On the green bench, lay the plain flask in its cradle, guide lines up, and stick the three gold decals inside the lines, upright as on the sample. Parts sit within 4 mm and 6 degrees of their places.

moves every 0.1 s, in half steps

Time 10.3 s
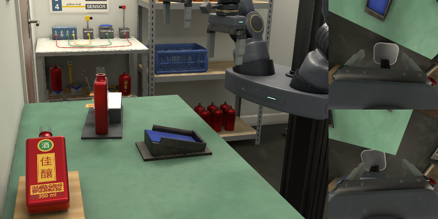C519 R511547617500600500443500582110e558472678 L545562546500600500443500582110e618474549

R502498501 L502498501
B503503499
B510512496
B520524491
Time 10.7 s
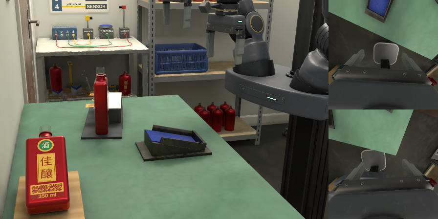C519 R511547615500600500444501583110e558472676 L544562544500600500443500582110e617474546

B530534487
B536540485
B539544483
R501500503 B539544483
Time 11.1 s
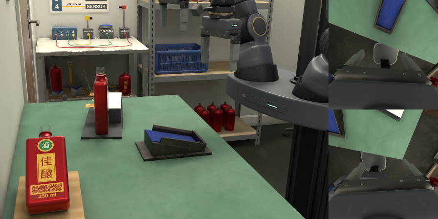C519 R508547596500600500448500585110e558472657 L538562524500600500447500585110e611474525

B537541484
B530534487
B521524491
B510512496
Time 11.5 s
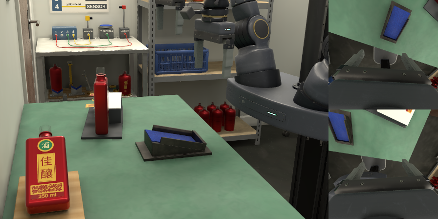C519 R505547582500600500451500587110e557472641 L532562509500600500450500587110e605474507

hold
hold
hold
hold
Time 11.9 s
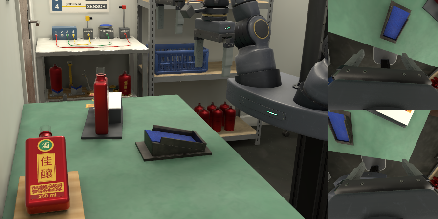C519 R505547583500600500451500587110e557472640 L532562510500600500450500587110e605474506

hold
L503500499
hold
hold
R496504500500506500500
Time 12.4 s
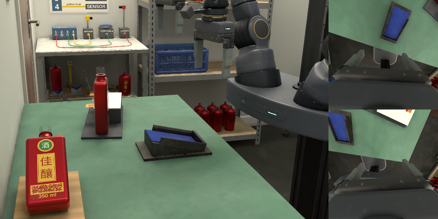C519 R505547583500600500451500587110e557472640 L532562509500600500450500587110e605474506

R487510499500512500500
R475518497500522500500
R467524496500532500500
R461528496500536500500
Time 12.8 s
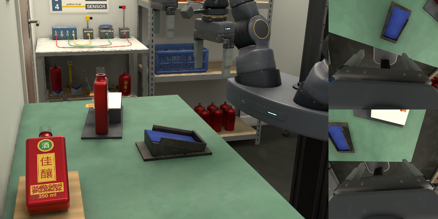C519 R500550582501600500464500593110e552473637 L532562509500600500450500587110e605474506

R456530496499538502500
R454530497499540502500
R455528495500540500500
R455528495502540501500
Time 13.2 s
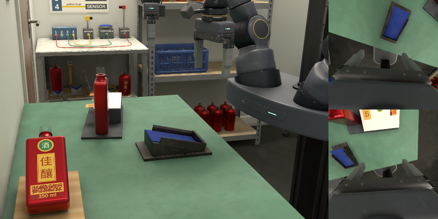C519 R489558581501600500496500600110e545475632 L532562509500600500450500587110e605474506

R456528496501538503500
R456526496499538502500
R456528496500540500500
R455530495500540500500
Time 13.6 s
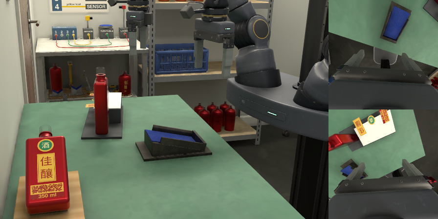C519 R479564580501600501524499597110e537478627 L532562509500600500450500587110e605474506

R457530494499538502500
R459530495499538502500
R459530495499538502500
R458532497500540500500
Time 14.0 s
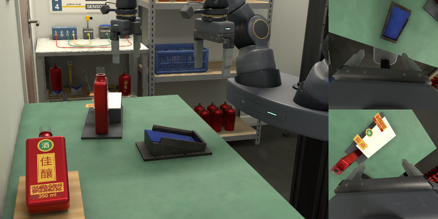C519 R470571579500600500550500586110e530482622 L532562509500600500450500587110e605474506

R461534496500538500500
R463536496499538502500
R465536497499538502500
R467540498499540502500
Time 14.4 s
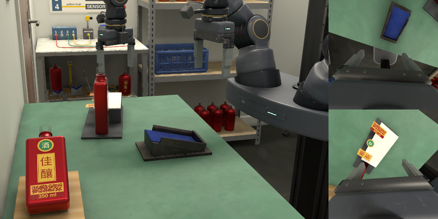C519 R461579578500600500573500568110e523487617 L532562509500600500450500587110e605474506

R469542497500540500500
R474542496500536500500
R479542498500534500500
R487532499501526503500
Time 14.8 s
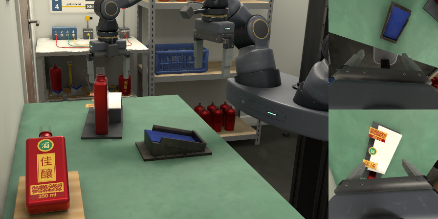C519 R456588578501600500588499547110e517493612 L532562509500600500450500587110e605474506

R492520499501518503500
hold
hold
R502498501
hold
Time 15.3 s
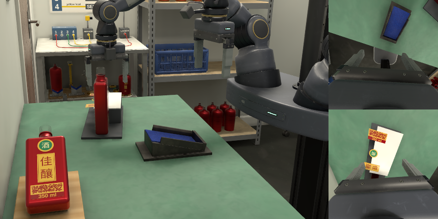C519 R455590578500600501591500542110e516494610 L532562509500600500450500587110e605474506

hold
hold
R504496500
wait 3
R502506501
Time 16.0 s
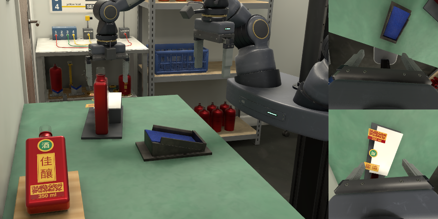C519 R455590578500600501591500542110e516494610 L532562509500600500450500587110e605474506

R504514501
R504528501
R504536500
R504542500
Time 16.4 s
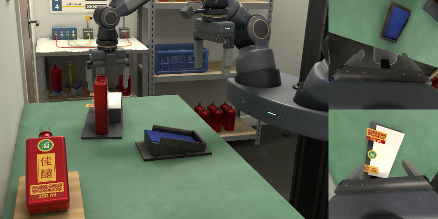C519 R455595578500600501591500542110e515496609 L532562509500600500450500587110e605474506

R502538501
R502536501
R502534501e484520502
R502528501e486518503
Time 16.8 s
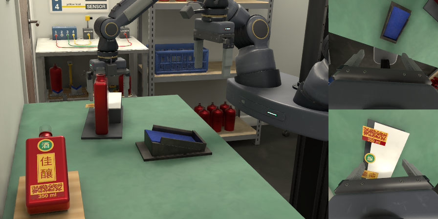C519 R455604578500600501591500542110e512500609 L532562509500600500450500587110e605474506

R503524503500496500500e489514500
R502516505500490500500
R502506507500484500500
R502502507500482500500
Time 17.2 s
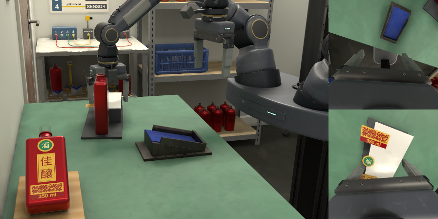C519 R455608579500600501588499548110e510502609 L532562509500600500450500587110e605474506

R501500509499484502500
R502498507499486502500
R500496504500490500500
hold
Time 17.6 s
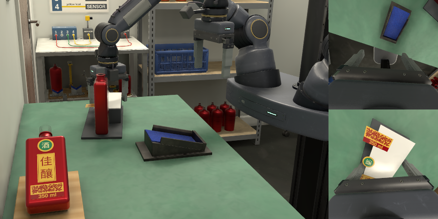C519 R455608580500600501582500557110e510502611 L532562509500600500450500587110e605474506

hold
R504498500
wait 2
R504498501498494499500
R502498501498488499500
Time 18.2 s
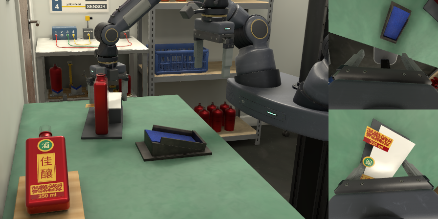C519 R455608580500600500582500558110e510502611 L532562509500600500450500587110e605474506

R502498501500480500500
R497498501500468500500
R495498502500454500500
R493498502499444502500
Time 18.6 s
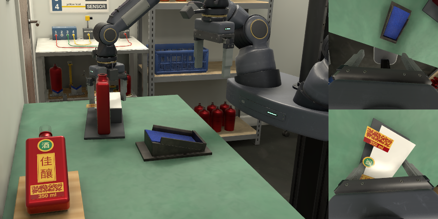C519 R454608580501600499576500564110e509503612 L532562509500600500450500587110e605474506

R492496499501438503500
R489496496501436503500
R490494494502434501500
R490494492501434503500
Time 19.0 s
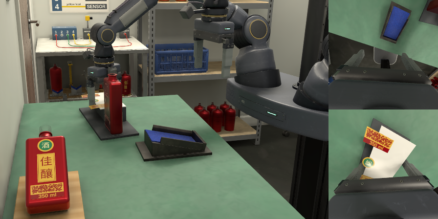C519 R452608580501600500556500583110e508505613 L532562509500600500450500587110e605474506

R493494491499436502500
R489494489499440502500
R487494489499444502500
R490494488499448502500
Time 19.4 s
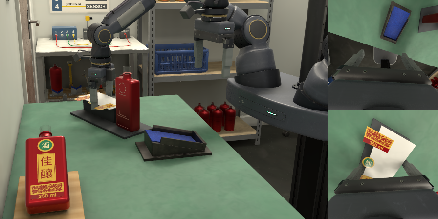C519 R449608578501600500523500597110e506508614 L532562509500600500450500587110e605474506

R492494488499450502500
R490494488499452502500
R491494486500450500500
R491494486500452500500
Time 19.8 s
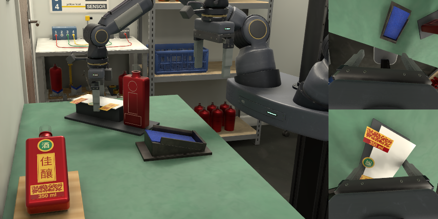C519 R447608576501600500493500600110e504511613 L532562509500600500450500587110e605474506

R493494484499452502500
R493494484499452502500
R495494485499452502500
R495494485500452500500
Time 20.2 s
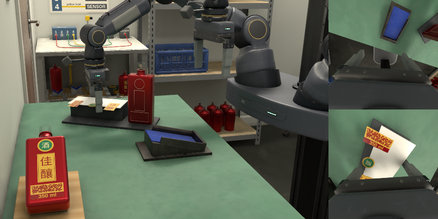C519 R445608573500600500465500594110e503514613 L532562509500600500450500587110e605474506

R495494485500452500500
R496494483499452502500
R496494483499452502500e491518501
R498494484500452500500
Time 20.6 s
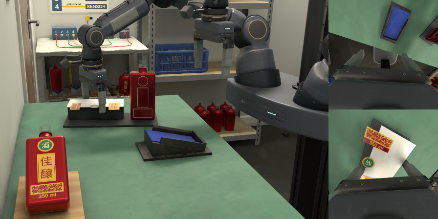C519 R444608569501600500439500579110e501517612 L532562509500600500450500587110e605474506

R497494486500452500500
R499494485499452502500
R500494483497454501500
R501494485500454500500
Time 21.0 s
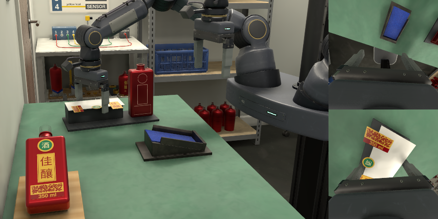C519 R443608566500600500419500559110e500519611 L532562509500600500450500587110e605474506

R501494485500452500500
R504494484500452500500
R505494487500452500500
R504494489498452499500
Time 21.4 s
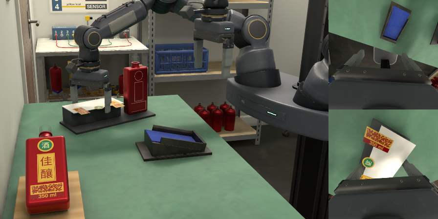C519 R443608564500600501406500533110e500521610 L532562509500600500450500587110e605474506

R506494490498452499500
R505494491500452500500
R507494494500452500500
R507494494500452500500
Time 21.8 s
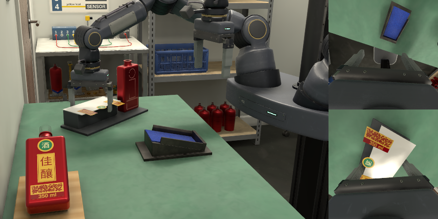C519 R443608562500600500400500505110e499522610 L532562509500600500450500587110e605474506

R508494497500452500500
R507494498500452500500
R506494500500456500500
R506494500500462500500
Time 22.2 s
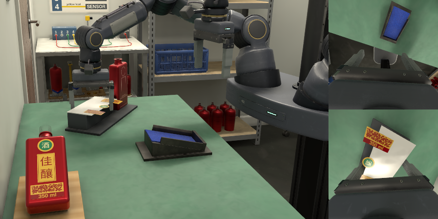C519 R444608562500600500403500477110e499522610 L532562509500600500450500587110e605474506

R504494500500470500500
R504494500500476500500
hold
hold
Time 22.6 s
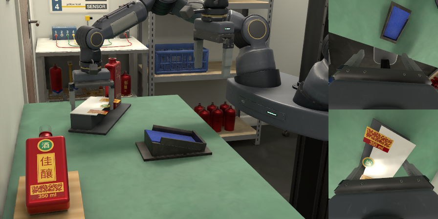C519 R444608562500600500406500466110e499522611 L532562509500600500450500587110e605474506

hold
R504494501500496500500 L508502486
R504494506500502500500 L514506469
R505492510500512500500 L521512446
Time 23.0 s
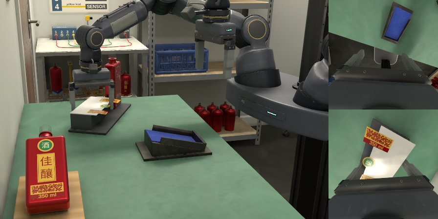C519 R445608562500600500406500467110e499521611 L533563506500600500450500587110e606474505

R504492512500518500500 L526516426
R505482510500518500500 L531520413
R503466508500516500500 L534520410
R505446504499512502500e509478510 L537520405
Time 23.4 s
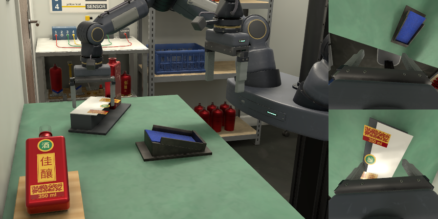C519 R445604564500600500402500479110e501518613 L539567489500600500450500587110e609475500

R507436498500510504500 L534520406
R510438497501516509500 L534522406
R515448495501524513500 L533520408
R521460495501530515500 L534520406
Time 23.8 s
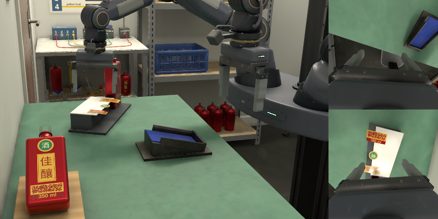C519 R447592563494600501401494491110e505510615 L546572469500600500450500587110e611477495

R523468496500532517500 L533520408
R524472499499534519500 L533522408
R525474501498534521500 L533522408
R528474506497534520500 L533520410
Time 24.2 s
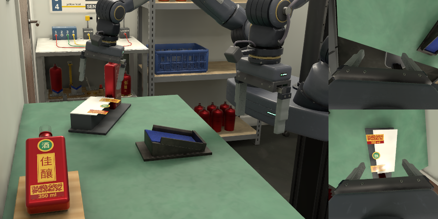C519 R451587563483598503402483512110e512499615 L552576452500600500450500587110e610481489

R529476509494534521500 L530518417
R529478513494534521500 L523512440
R528480515493534519500 L517508462
R527482519490532520500 L509502482
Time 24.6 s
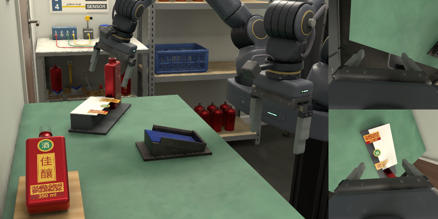C519 R457582565467594506414468539110e520490616 L558580436500600500450500587110e609485483

R528484522490532522500
R530486522490532520500
R528488522490532520500
R527488525488532521500
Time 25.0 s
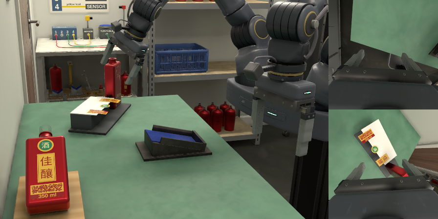C519 R463579569455589508431459560110e529483617 L558580435500600500450500587110e609485483

R526490527485530522500e529478509
R526492527485528522500e526482510
R523494528485528522500
R525494529482530523500
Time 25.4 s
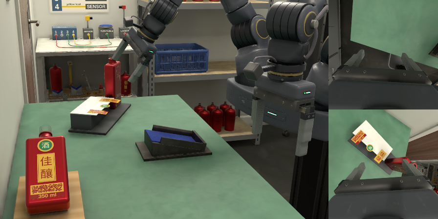C519 R468577575443581510453457577110e535479619 L558580435500600500450500587110e609485483

R523494530481530523500
R524496533481528523500
R521498534481526523500
R519500533481526523500
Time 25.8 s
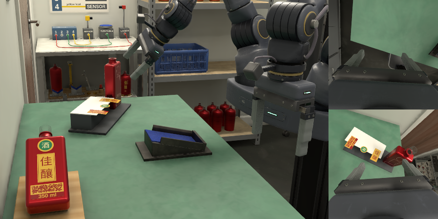C519 R472576580433573512474462589110e539476620 L558580435500600500450500587110e609485483

R518500532478524524500
R517502534478524524500
R514504537476524523500
R510508536475522525500
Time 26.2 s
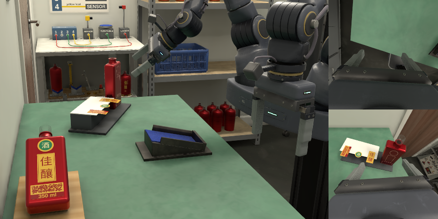C519 R476577588423562514498476597110e540476620 L558580435500600500450500587110e609485483

R506510534475520525500
R502512533476520523500
R497512531477518521500
R494510521481512516500
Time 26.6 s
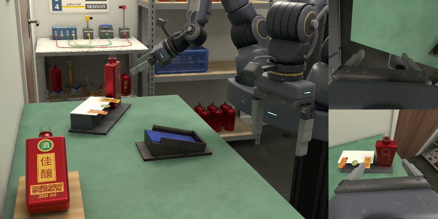C519 R476579594415551515514494599110e535479618 L558580435500600500450500587110e609485483

R497506514487508512500
R499502508
hold
hold
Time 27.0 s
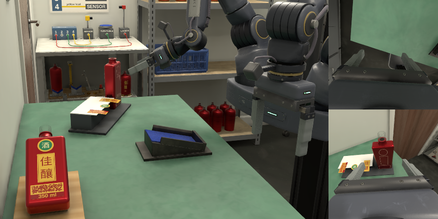C519 R475581596413547516518500598110e532481617 L558580435500600500450500587110e609485483

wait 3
R499500502 L501496503
hold
hold
R501498503
hold
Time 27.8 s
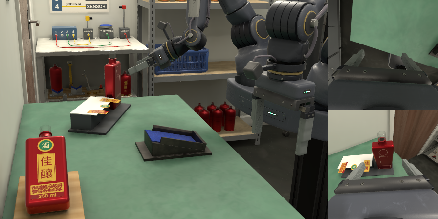C519 R475581596413547516518500598110e532481617 L558580435500600500450500587110e609485483

R501500503
R494510504
R485520505
R469534507499502502500
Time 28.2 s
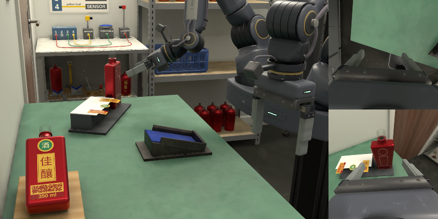C519 R472584597413547516518500598110e529482616 L558580435500600500450500587110e609485483

R457542511
R448542512
R448536512
R454528513
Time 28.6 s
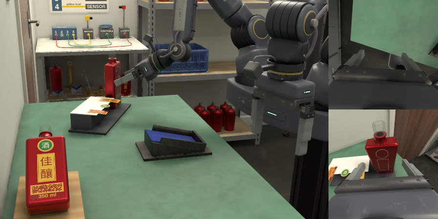C519 R462592599413546516519500598110e521490613 L558580435500600500450500587110e609485483

R462520509
R474512505
R486506503
R497502503
